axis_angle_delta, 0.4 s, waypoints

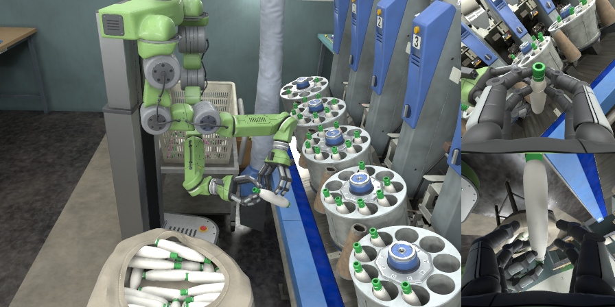R 469 -181 762, -9 -61 -79, 76 -55 34, 58, tips 19 -37 147, 18 37 146, -18 37 147, -18 -37 147. L 421 -225 779, 97 -22 15, -6 -73 -68, 13, tips 19 15 146, 18 -14 145, -18 -17 146, -18 18 146. Base. Camera 464 -1323 1566, -12 86 -50, 99 15 3

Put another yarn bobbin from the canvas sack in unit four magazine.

right position: 4.4 1.8 7.7; rotation: 0.97 -0.25 0.02 7.9; gripper: 5.7; index: 0.0 0.0 -0.1; middle: 0.0 0.0 0.0; ring: 0.0 0.0 0.0
left position: 1.5 0.0 3.4; rotation: -0.80 0.32 0.51 3.6; gripper: 0.0; thumb: 0.0 -1.3 -0.5; index: 0.0 1.8 -0.8; middle: 0.0 2.3 -1.0; ring: 0.0 -2.4 -1.0
base: 0.0 0.0 0.0
